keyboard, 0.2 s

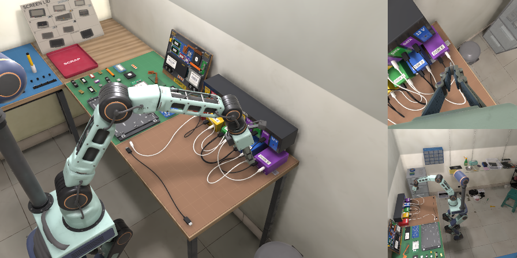R 196 940 828, 32 94 10, 28 1 -96, 10. Base. Camera 1082, -1 69 72, 100 1 0

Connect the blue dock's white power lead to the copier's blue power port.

> d26 r5 w25 q8 x10
